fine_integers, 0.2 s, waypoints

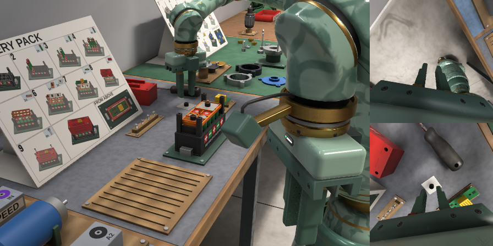R 443 -286 40, 0 0 -100, -88 -48 0, 25. L 364 486 176, 0 0 -100, 14 -99 0, 21. Base. Camera 509 838 467, -5 -90 -42, -100 6 0
44346,-28560,3951,27011,-16005,-8,2547,36435,48570,17585,31325,2163,11,2146,0,0,0

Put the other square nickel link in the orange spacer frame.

44286,-28547,2408,27012,-16001,-11,2547,36438,48567,17586,31324,2164,12,2146,6,1,4
